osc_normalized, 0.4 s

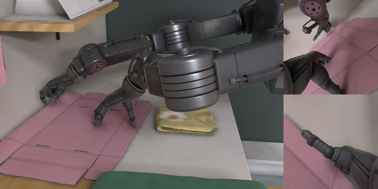R 737 4 15, 19 0 -98, 98 -4 19, 27, tips 101 17 41, 12 77 99, 5 36 63, -8 34 56, -18 33 51. L 517 101 14, 2 0 -100, -100 7 -2, 81, tips 12 10 103, 18 -89 104, 3 -90 106, -11 -90 102, -24 -88 86. Base. Camera 326 925 429, 13 -92 -37, -99 -14 -1

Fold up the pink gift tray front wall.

[-0.003, 0.001, 0.049, -0.006, -0.013, 0.000, 0.33, 0.000, 0.000, 0.000, 0.000, 0.000, 0.000, 0.000, 0.000, 0.000, 0.000, 0.000, 0.000, 0.000, 0.000, 0.000, 0.013, 0.005, 0.087, 0.011, -0.029, -0.002, -0.57, 0.000, -0.099, 0.007, 0.000, 0.065, 0.006, 0.000, 0.004, -0.012, 0.000, 0.065, 0.001, 0.005, 0.043, 0.021, 0.000, 0.000, 0.000]
